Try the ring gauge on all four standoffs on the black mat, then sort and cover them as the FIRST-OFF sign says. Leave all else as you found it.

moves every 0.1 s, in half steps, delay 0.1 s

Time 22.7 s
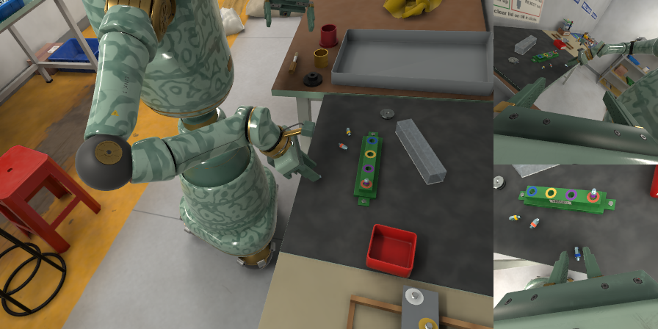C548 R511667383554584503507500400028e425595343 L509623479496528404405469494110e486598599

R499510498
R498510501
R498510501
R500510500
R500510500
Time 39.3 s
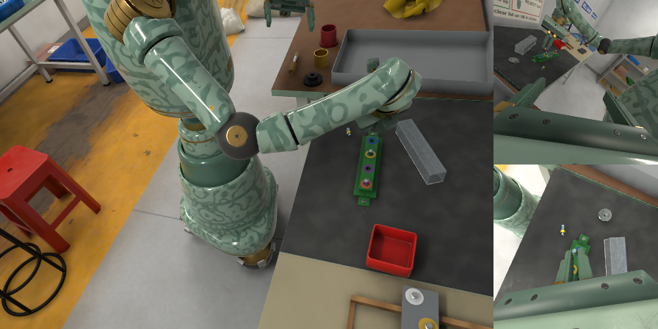C548 R547654404499589546595487528010e476616370 L509623479496528404405469494110e486598599

R511518498522506522500
R508520498516504516500
R504522500510502510500
R502520499506502506500
R499512498
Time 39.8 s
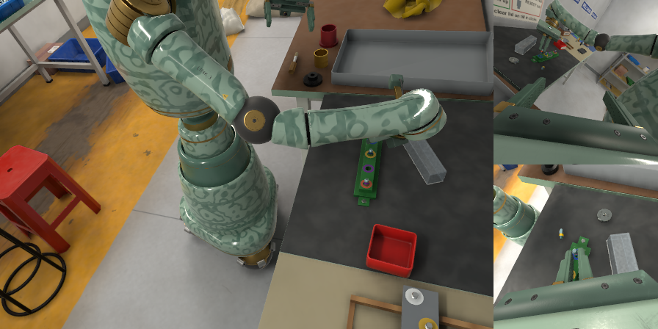C548 R550659403486577563597499522010e485613376 L509623479496528404405469494110e486598599

hold
hold
R500500500
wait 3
R498500501
R498506501500502500500
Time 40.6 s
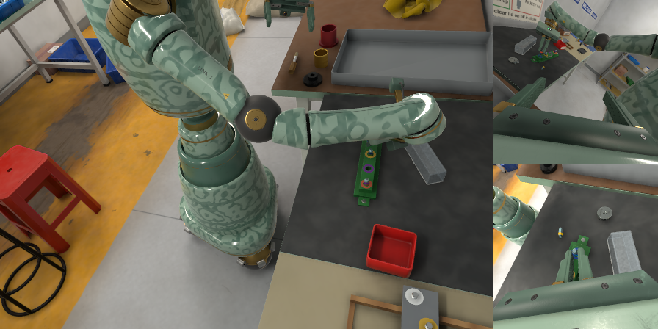C548 R550661403486577563598500522010e486613377 L509623479496528404405469494110e486598599

R498510501
R499510503502502499500
R499508503
R500510500
R499510498
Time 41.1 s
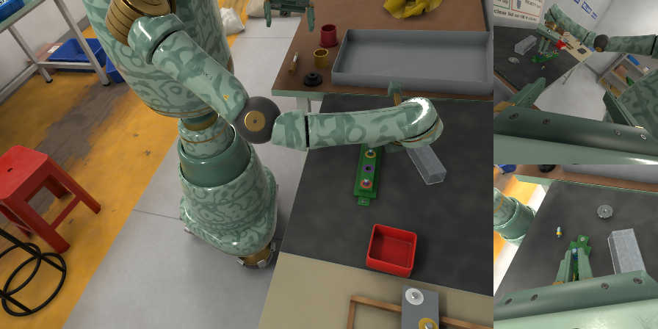C548 R550663404487576564598499520010e485614378 L509623479496528404405469494110e486598599

R500510500
R498510501
R500510500
R499512498
R500500500
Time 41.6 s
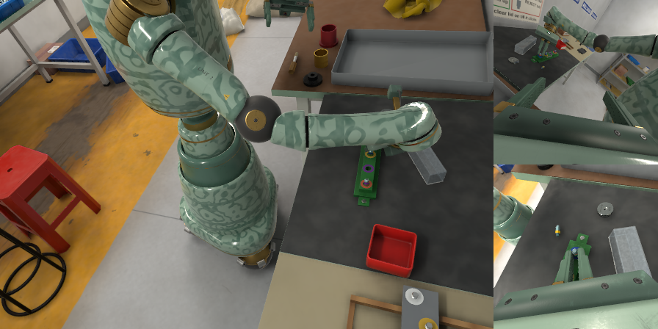C548 R550665404488576564598499520010e486614379 L509623479496528404405469494110e486598599

hold
hold
hold
hold
hold
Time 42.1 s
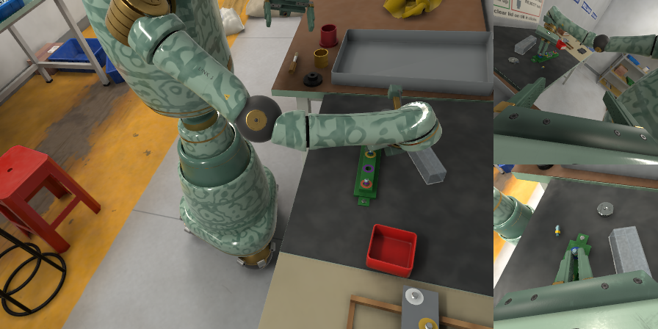C548 R550665404487576564598499520010e486614379 L509623479496528404405469494110e486598599

R500500500500500500512
hold
hold
hold
hold
hold
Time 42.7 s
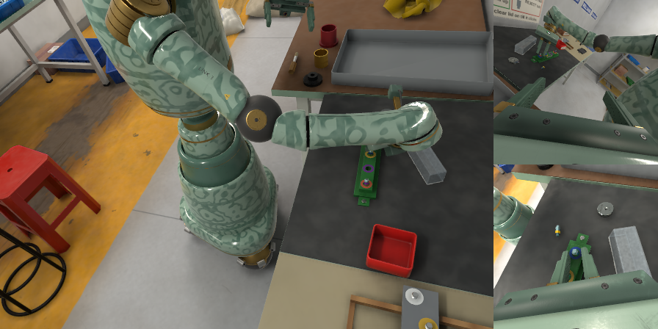C548 R550665404487576564598500520022e486614379 L509623479496528404405469494110e486598599

hold
hold
hold
hold
hold
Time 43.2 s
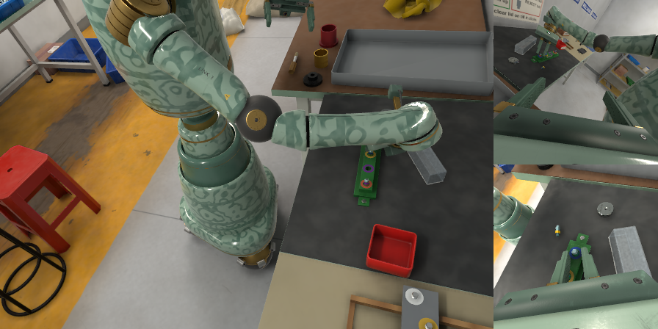C548 R550665404487576564598500520022e486614379 L509623479496528404405469494110e486598599

R497484499
R498466501
R493450508497504499500
R485444518495508499512
R469456534490514499500
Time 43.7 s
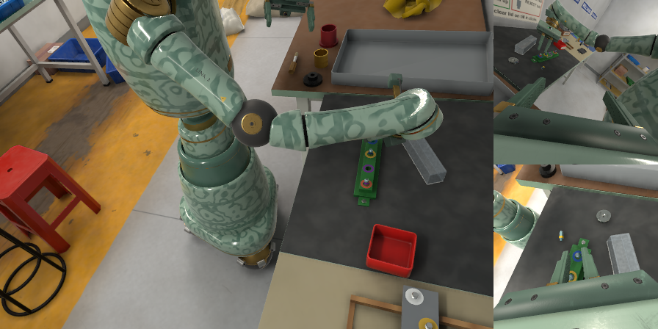C548 R549657405489577562598499518022e484614376 L510623479496528404405469494110e486598599

R459478549488520500500
R457512553488522500500
R463538547491520501500
R474550531496514500500
R487548517497508499500
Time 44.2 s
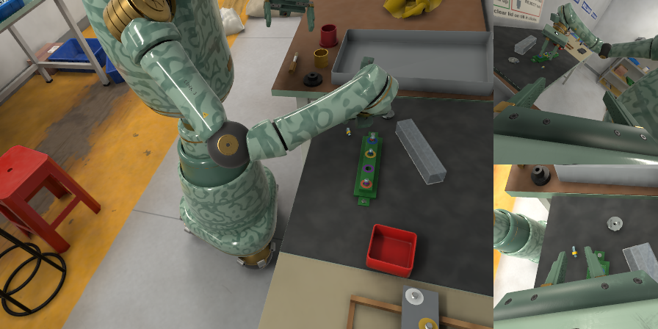C548 R539658417499583555600500501034e471620369 L509623479496528404405469494110e486598599

R492538507
R497524502
R500512500
hold
hold
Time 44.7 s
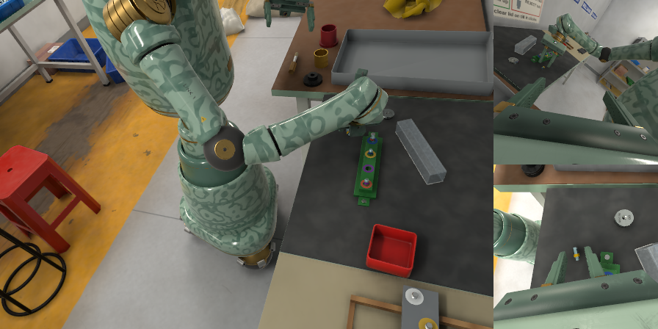C548 R538666418501584555600500499034e467625372 L509623479496528404405469494110e486598599

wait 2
R497500499500496500494
R497504499500490500500
R498508501500488500500
R500510500498492501500
R500510500498496501500
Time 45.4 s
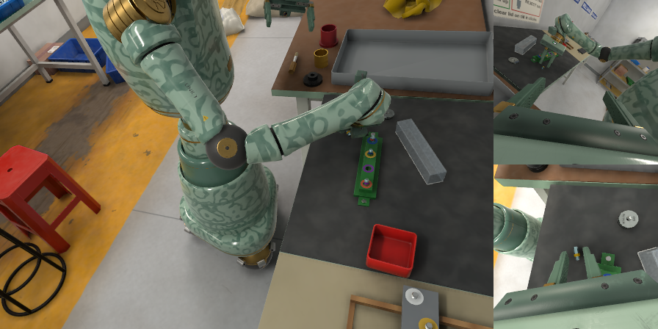C548 R538667418497584554600500505028e468624372 L509623479496528404405469494110e486598599

R498510501
R498510501
R499510498
R499510498
R500510500
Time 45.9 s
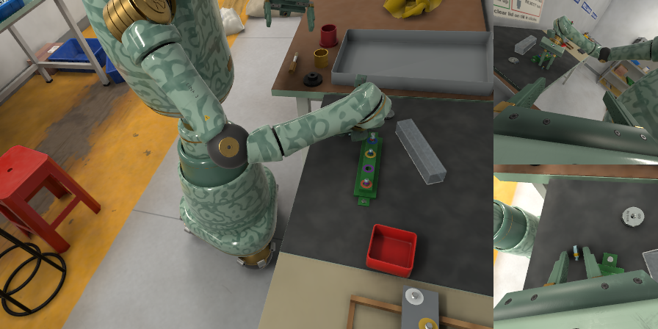C548 R538670418496584554600500506028e469625374 L509623479496528404405469494110e486598599

R500500500
hold
hold
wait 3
R499498498
R499498498500500500487
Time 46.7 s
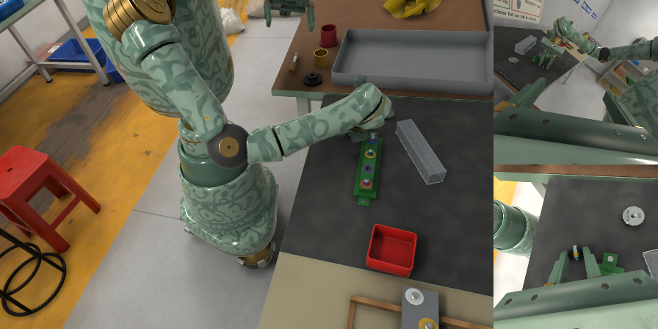C548 R538670418496584554600500506028e469625374 L509623479496528404405469494110e486598599

hold
R500500500
hold
R500500500
R500500500500500500492
hold
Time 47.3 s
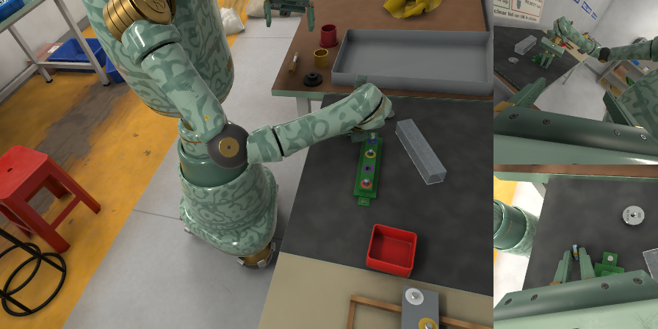C548 R538670418496584554600500506015e469625374 L509623479496528404405469494110e486598599

hold
hold
R499480498499500498500
R500460496499498494500
R501450490494494485500
R500452484491490477500
